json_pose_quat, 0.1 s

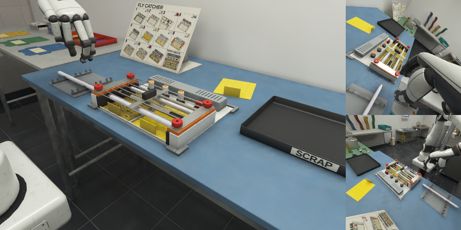R 453 237 166, 1 0 -100, -2 -100 0, 60, tips 22 23 177, 34 103 178, 9 107 178, -14 57 94, -30 55 84. Base. Camera 69 -472 380, 67 55 -50, 64 -77 1
{"arm": {"position": [0.453, 0.237, 0.166], "rotation": [0.001, 1.000, -0.012, 0.003], "gripper": 0.060, "thumb": [0.022, 0.023, 0.177], "index": [0.034, 0.103, 0.178], "middle": [0.009, 0.107, 0.178], "ring": [-0.014, 0.057, 0.094], "little": [-0.030, 0.055, 0.084]}, "base": [0.000, 0.000, 0.000]}

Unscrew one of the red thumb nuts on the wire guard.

{"arm": {"position": [0.454, 0.217, 0.156], "rotation": [0.005, 0.980, -0.197, -0.001], "gripper": 0.046, "thumb": [0.022, 0.033, 0.177], "index": [0.034, 0.099, 0.178], "middle": [0.009, 0.100, 0.178], "little": [-0.029, 0.055, 0.085]}}
